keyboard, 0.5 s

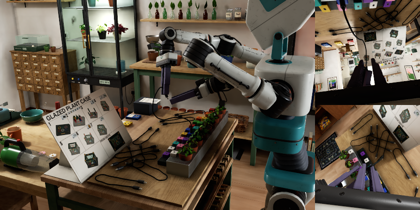R 22 437 1409, -7 92 -39, -41 33 85, 11. L 60 467 1385, -88 41 24, -29 -6 -96, 25. Base. Camera 721, -1 33 94, 100 3 0

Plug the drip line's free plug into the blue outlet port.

R> d34 f16 w89 q14 j8 x11 L> a58 r21 s59 i6 q6 l14 x3
